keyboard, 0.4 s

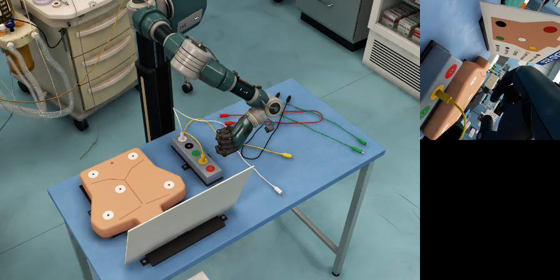R 4 1200 1238, -94 32 11, -5 19 -98, 11, tips 18 28 107, 17 65 107, 7 44 74, -10 40 66, -21 39 59. Base. Camera 1340, -1 69 72, 100 1 0

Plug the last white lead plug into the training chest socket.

> d51 r15 s17 k5 e12 l19
